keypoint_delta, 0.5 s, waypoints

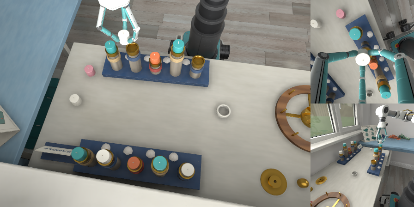R -116 568 469, -1 100 -1, 91 1 42, 29, tips 0 -19 198, 19 12 199, -18 11 199. Base. Camera 779, -2 92 38, 100 3 0

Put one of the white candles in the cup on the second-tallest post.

R520527503515500508489499495t500519494i472485489m528485488 B500500500
